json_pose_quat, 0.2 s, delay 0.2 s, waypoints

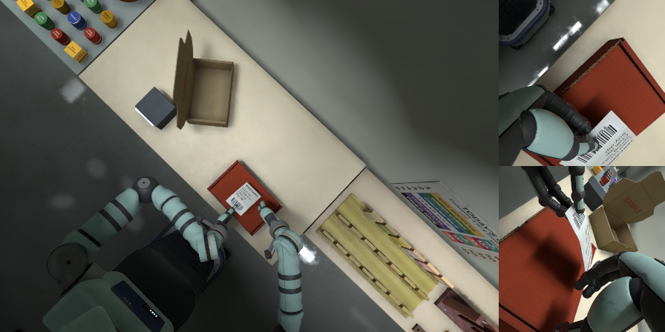R 569 -102 923, 10 -2 -99, 18 98 0, 42, tips 12 12 104, 18 66 105, 3 67 105. L 502 -1 944, 94 7 -34, 34 -2 94, 0, tips 13 -34 105, 18 -44 105, 3 -43 106. Base. Camera 587 -2 2084, 5 6 -100, 69 -72 0
{"right": {"position": [0.569, -0.102, 0.923], "rotation": [0.051, 0.092, 0.994, -0.004], "gripper": 0.042, "thumb": [0.012, 0.012, 0.104], "index": [0.018, 0.066, 0.105], "middle": [0.003, 0.067, 0.105]}, "left": {"position": [0.502, -0.001, 0.944], "rotation": [0.382, 0.570, 0.588, 0.428], "gripper": 0.000, "thumb": [0.013, -0.034, 0.105], "index": [0.018, -0.044, 0.105], "middle": [0.003, -0.043, 0.106]}, "base": [0.000, 0.000, 0.000]}

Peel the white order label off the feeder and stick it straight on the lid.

{"right": {"position": [0.591, -0.067, 0.923], "rotation": [0.051, 0.097, 0.994, -0.003], "thumb": [0.013, 0.011, 0.105]}, "left": {"position": [0.513, -0.005, 0.909], "rotation": [0.353, 0.599, 0.568, 0.440], "thumb": [0.013, -0.042, 0.103], "index": [0.017, -0.041, 0.104], "middle": [0.004, -0.039, 0.104]}, "base": [0.000, -0.001, 0.000]}
